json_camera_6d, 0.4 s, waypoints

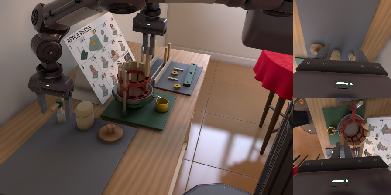R 7 -170 1006, -5 83 55, -95 -21 23, 11. L -275 42 844, -5 83 55, -97 -17 17, 74. Base. Camera 663, 5 -84 -55
{"right": {"position": [0.007, -0.170, 1.006], "rotation": [-0.305, 0.512, -0.803, -0.951, -0.206, 0.230], "gripper": 0.011}, "left": {"position": [-0.275, 0.042, 0.844], "rotation": [-0.241, 0.523, -0.818, -0.969, -0.174, 0.175], "gripper": 0.074}, "base": [0.000, 0.000, 0.000]}

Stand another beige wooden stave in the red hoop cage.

{"right": {"position": [0.005, -0.144, 1.022], "rotation": [-0.305, 0.512, -0.803, -0.951, -0.206, 0.230], "gripper": 0.008}, "left": {"position": [-0.275, 0.042, 0.844], "rotation": [-0.241, 0.522, -0.818, -0.969, -0.174, 0.175], "gripper": 0.074}, "base": [0.000, 0.000, 0.000]}
